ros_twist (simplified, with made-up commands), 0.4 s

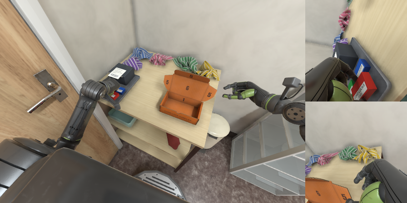R 543 -156 956, 8 84 -53, 100 -10 -1, 21, tips 15 21 124, 16 72 125, 6 43 75, -10 40 66, -22 39 60. L 435 398 850, 16 49 -86, -97 22 -6, 24, tips 15 -19 125, 16 -72 125, 6 -45 63, -10 -43 56, -22 -42 51. Base. Camera 93 26 1335, 59 22 -78, 35 -94 0

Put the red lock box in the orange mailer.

right_twist: {linear: {x: 0.000, y: 0.000, z: 0.000}, angular: {x: 0.00, y: 0.00, z: 0.00}}
right_gripper: {position: 0.021}
right_thumb: {thumb_x: 0.000, thumb_y: 0.000, thumb_z: 0.000}
right_index: {index_x: 0.000, index_y: 0.000, index_z: 0.000}
right_middle: {middle_x: 0.000, middle_y: 0.000, middle_z: 0.000}
right_ring: {ring_x: 0.000, ring_y: 0.000, ring_z: 0.000}
right_little: {little_x: 0.000, little_y: 0.000, little_z: 0.000}
left_twist: {linear: {x: 0.008, y: -0.142, z: 0.081}, angular: {x: 0.00, y: 0.01, z: -0.63}}
left_gripper: {position: 0.010}
left_thumb: {thumb_x: -0.003, thumb_y: 0.016, thumb_z: 0.001}
left_index: {index_x: -0.003, index_y: -0.012, index_z: 0.003}
left_middle: {middle_x: 0.000, middle_y: 0.000, middle_z: 0.007}
left_ring: {ring_x: 0.000, ring_y: 0.002, ring_z: 0.007}
left_little: {little_x: -0.001, little_y: 0.001, little_z: 0.005}
cmd_vel: {linear: {x: 0.000, y: 0.000}, angular: {z: 0.000}}
